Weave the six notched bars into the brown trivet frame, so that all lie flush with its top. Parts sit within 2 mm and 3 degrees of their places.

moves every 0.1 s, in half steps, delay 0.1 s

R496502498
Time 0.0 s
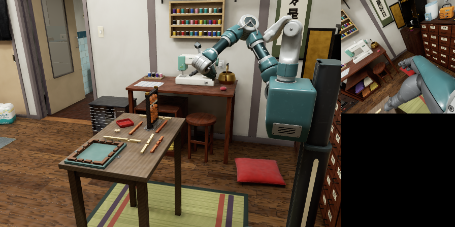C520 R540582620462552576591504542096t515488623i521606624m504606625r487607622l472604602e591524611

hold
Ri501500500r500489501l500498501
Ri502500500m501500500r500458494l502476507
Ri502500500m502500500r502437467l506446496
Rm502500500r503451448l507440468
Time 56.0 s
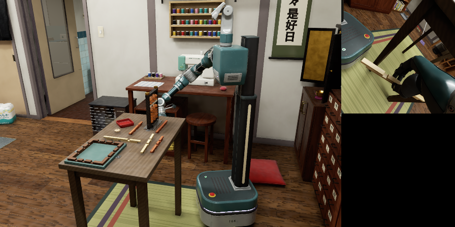C520 R488713727500600498517498401008t515534624i524557625m506557626r490543556l478542551e540616777

R503458499e500458500
R503456499e500456500
R501454498e500454500
R501458498e498454499
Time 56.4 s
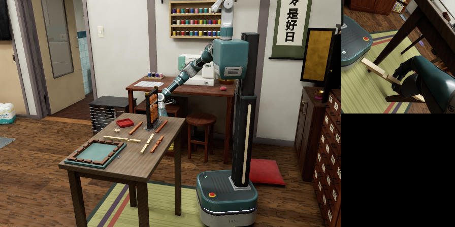C520 R489704727500600498517498401008t515534624i524557625m506557626r490543556l478542551e540606777

R501458498e498456499
R501458498e498456499
R500454500e499454502
R503456499e499454502
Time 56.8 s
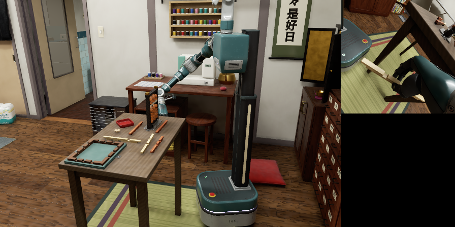C520 R488695727500600498517498401008t515534624i524557625m506557626r490543556l478542551e540597777

R503456499e499454502
R501458498e500456500
R501456498e500456500
R501456498e500454500
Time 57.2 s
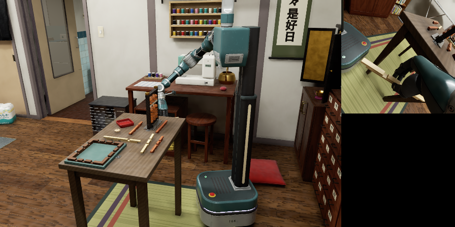C520 R488686727500600498517498401008t515534624i524557625m506557626r490543556l478542551e540588777

R503454499e500454500
R503458499m500495498e499456497
R503466499e498458495
R501474498e496468494
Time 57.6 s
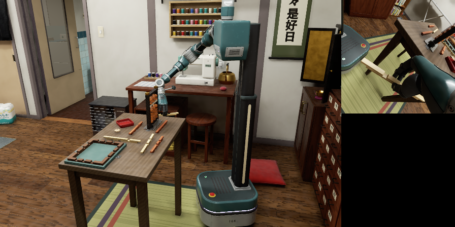C520 R488677727500600498517498401008t515534624i524557625m506557625r490543556l478542551e540579776

R501480498e498478499
R501488498e499488502
hold
hold
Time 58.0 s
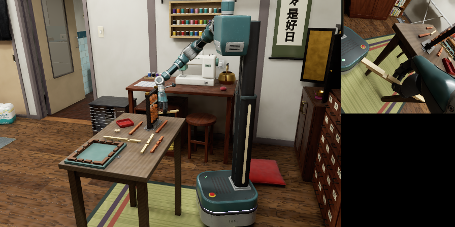C520 R488673727500600498517498401008t515534624i524557625m507557625r490543556l478542551e540576776

hold
R503488499
R503476499
R498454499
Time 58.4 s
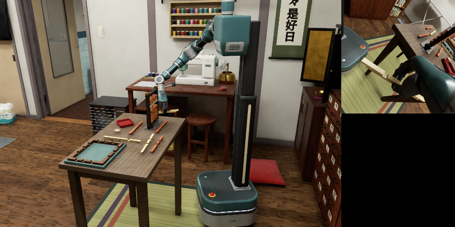C520 R488671727500600498517498401008t515534624i524557625m507557625r490543556l478542551e540575778

R493438496499500502500
R481422493495504504500
R473414486493510510500
R464406482491516518500
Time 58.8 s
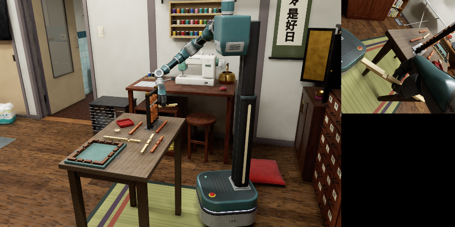C520 R484656726496600496514496401008t515534624i524557625m507557625r490543556l478542551e542568783

R463406481490522524500e521452538
R457408478485530521500
R452414475481536515500
R441420470479540502500
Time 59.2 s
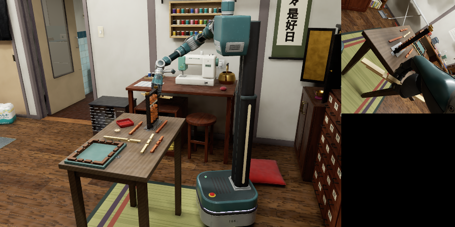C520 R475637722481597489495487401008t515534624i524557625m507557625r490543556l478542551e546560789

R435426469475544492500
R430432466475552487500
R431434467475556487500
R441436465480554483500e471472496
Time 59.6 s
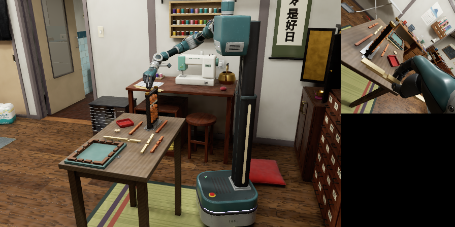C520 R460622715482596479460473412008t515534624i524557625m507557625r490543556l478542551e543559789

R448438469486552479500
R458446472491550482500
R469456473495548488500e481488493
R479468476496546494500e493508492
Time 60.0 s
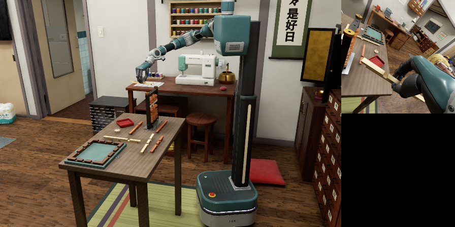C520 R451611709486596477430474434008t515534624i524557625m507557625r490543556l478542551e536553787

R485480477497544501500t502508498e501528489
R488488476499544506500e506552483
R491498473500548509500e507572472
R494504472501556512500
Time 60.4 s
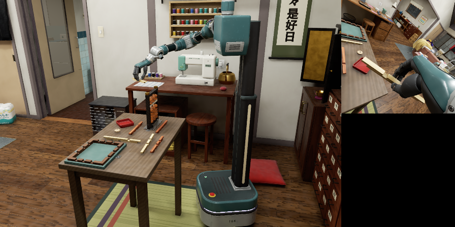C520 R448608705478596482413472460008t516534624i524557625m507556625r490543556l478542551e537563783

R500508473503558513500
R505510473503556513500
R506510479502542510500
R505508485501528507500
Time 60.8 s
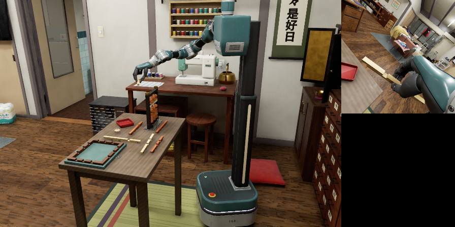C520 R447610700466594493407465493008t516534624i524557625m507556625r490543556l478542551e537578773

R504506493500516504500
hold
hold
hold
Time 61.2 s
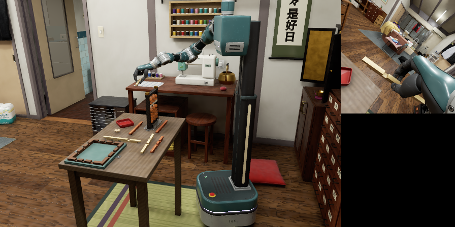C520 R448610700463593495407463500008t516534624i524557625m507556625r490543556l478542551e537581770

Rt500509498i499497499
hold
R505500496
hold
R505500496
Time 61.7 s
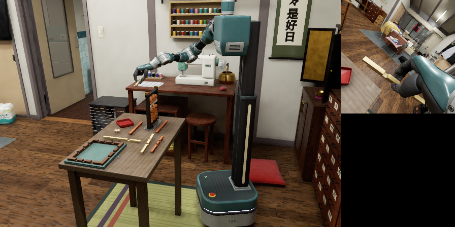C520 R448610700463593495407463500008t516534625i523558625m507556625r490543556l478542551e537581770

hold
hold
hold
B501503500
B504508500
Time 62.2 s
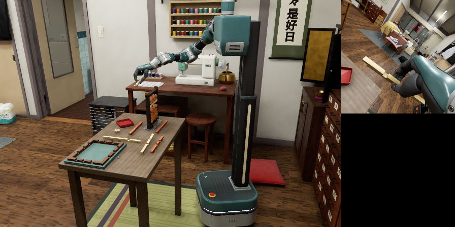C520 R448610699463593495407463500008t516534625i523558625m507556625r490543556l478542551e537581770

B508516500
B511524500
B514531500
Rt499508497i500496499 B517537501
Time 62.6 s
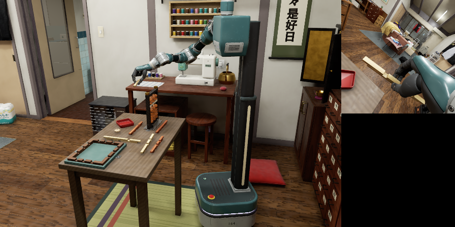C520 R444610690464593495407464500008t516534625i523558625m507556625r490543556l478542551e533581760

B520543501
B523548500
B525553500
B527557500
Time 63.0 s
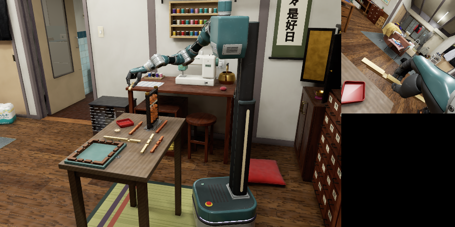C520 R437610670463593495407463500008t515534624i524557625m507557625r490543556l478542551e526581741

B529561501
B530564500
B531567500
B532568500
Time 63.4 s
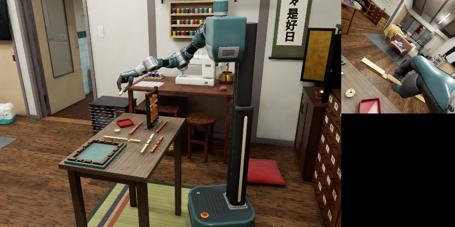C520 R427610643464593495407463500008t515534624i524557625m507557625r490543556l478542551e516581714

B532568501
B532568501
B532568500
B531566500
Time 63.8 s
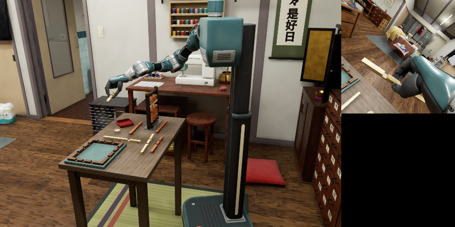C520 R416610614464593495407463500008t515534624i524557625m507557625r490543556l478542551e505581685

B530563500
B528560501
B526556500
B524551500
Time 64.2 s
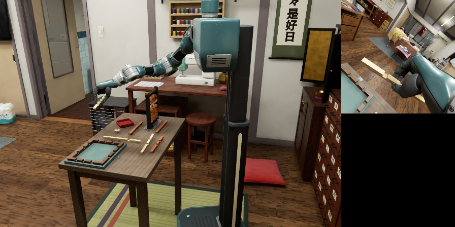C520 R406610587464593495407464500008t515534624i524557625m507557625r490543556l478542551e495581659

B522546500
B519541501
B516535501
B513528500
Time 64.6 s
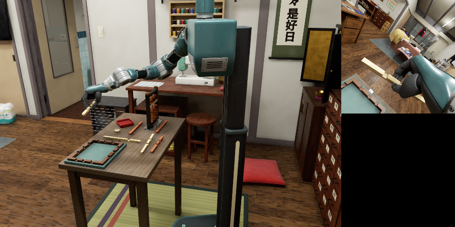C520 R399610569464593495407464499008t515534624i524557625m507557625r490543556l478542551e488581641

B510520500
B506513500
B503506500
hold
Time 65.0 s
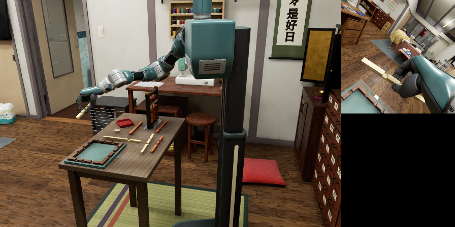C520 R397610563464593495407463500008t515534624i524557625m507557625r490543556l478542551e486581634

hold
hold
hold
hold
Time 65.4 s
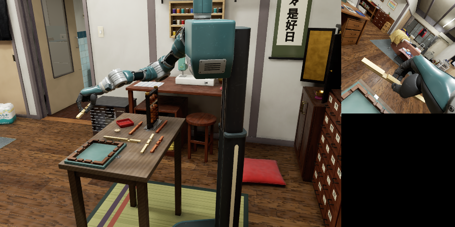C520 R397610563464593495407463500008t515534624i524557625m507557625r490543556l478542551e486581634

hold
hold
hold
R501514498500504500500
R501532498498510499500
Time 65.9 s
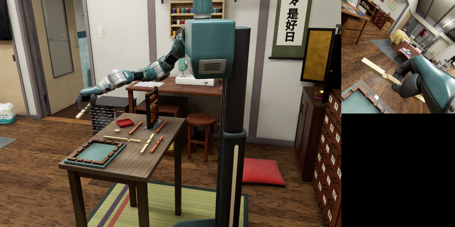C520 R397610563463593495407463500008t515534624i524557625m507557625r490543556l478542551e486581634

R501564498495516504500t501508498
R500592500494522508500
R498616499493526496500e519548454
R494622499493526478500e495534448
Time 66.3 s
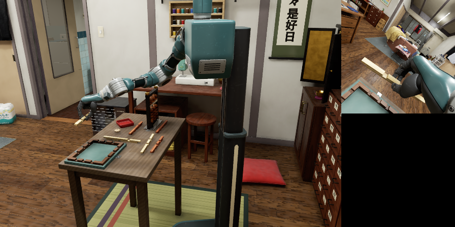C520 R396625563461592496408462513008t516534624i524557625m507556625r490543556l478542551e490590626

R488616501497522458500e469516446
R490604502501516445500e452504444
R493578501501510453500e455496452
R499558497500506469500
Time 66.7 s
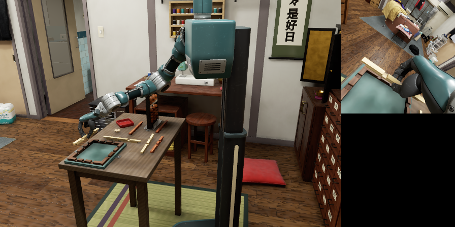C520 R395648563490600499404491527008t516534624i524557625m507556625r490543556l478542551e482593615

R501538498501502485500
R503524499
R501514498
R501510498
